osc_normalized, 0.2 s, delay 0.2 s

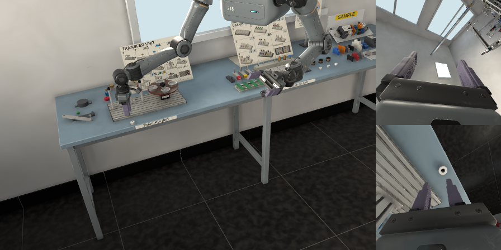R 535 -458 892, -1 0 -100, 78 62 -1, 38. L 423 290 1199, 96 -6 28, 18 90 -40, 94. Base. Camera 1555 944 1871, -61 -58 -55, -64 76 -9

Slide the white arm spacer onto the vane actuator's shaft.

[-0.003, 0.028, -0.029, -0.001, 0.003, 0.047, 0.19, 0.000, 0.000, 0.000, 0.000, 0.000, 0.000, -1.00, 0.000, 0.000, 0.000]
